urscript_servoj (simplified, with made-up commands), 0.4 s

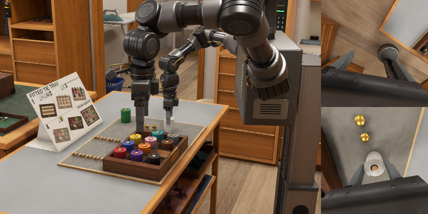R joints 90 66 -122 103 -59 -7 -50, 414 -489 73, 0 0 -100, -10 -100 0, 58. L joints -22 136 22 103 -72 39 128, 449 473 445, 0 0 -100, 0 -100 0, 110. Torso joints 874. Base. Camera 328 1629 894, 6 -94 -34, -100 -6 0
right: servoj([1.5670, 1.1545, -2.1273, 1.7917, -1.0223, -0.1181, -0.8694])
right: rq_move(121)
left: servoj([-0.3813, 2.3793, 0.3919, 1.7918, -1.2502, 0.6862, 2.2273])
left: rq_move(0)
set_torso([0.874])
set_base([0.000, 0.000, 0.0000])

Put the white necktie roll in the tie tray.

right: servoj([1.5790, 1.1582, -2.1237, 1.7991, -1.0365, -0.1145, -0.8654])
right: rq_move(153)
set_base([0.000, 0.000, 0.0003])
